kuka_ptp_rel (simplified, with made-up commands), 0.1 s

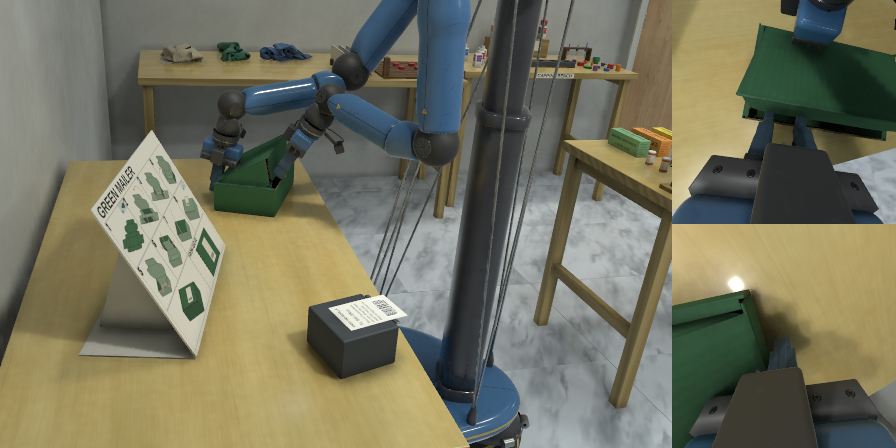R joints -28 29 54 -6 -72 -60, 585 22 37, 21 0 -98, 98 -2 21, 0. L joints -39 -13 115 -19 -76 38, 406 43 106, 51 -1 -86, -2 -100 0, 30. Torso joints 750. Base. Camera 128 1591 671, 8 -91 -41, -99 -11 6

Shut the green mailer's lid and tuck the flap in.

R: PTP_REL {A1 -0.52, A2 -1.52, A3 2.00, A4 -1.95, A5 2.19, A6 1.23}
L: PTP_REL {A1 -0.10, A2 -0.15, A3 -0.49, A4 -0.08, A5 0.55, A6 0.31}
